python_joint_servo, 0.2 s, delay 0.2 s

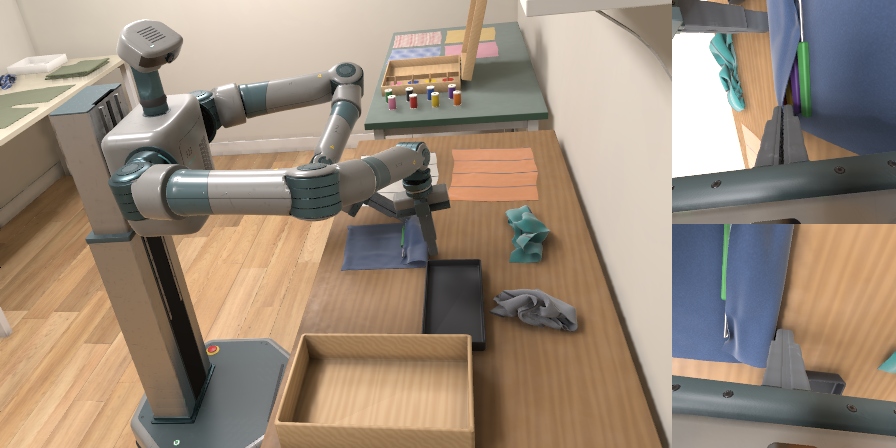R joints 95 20 -105 83 89 -74 -27, 707 -79 21, 14 -1 -99, 99 1 14, 0. L joints 93 22 -116 126 24 -88 28, 637 50 45, 82 -5 -58, -58 -2 -82, 2. Torso joints 604. Base. Camera 711 -1421 895, -15 85 -50, 99 10 -13
right.servo_j([1.661, 0.343, -1.830, 1.452, 1.548, -1.296, -0.463])
right.gripper.move(0.000)
left.servo_j([1.619, 0.379, -2.020, 2.202, 0.414, -1.530, 0.487])
left.gripper.move(0.002)
torso.move(0.604)
base.move(0.000, 0.000, 0.000)

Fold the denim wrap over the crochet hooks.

left.servo_j([1.599, 0.375, -2.032, 2.195, 0.390, -1.531, 0.496])
left.gripper.move(0.000)
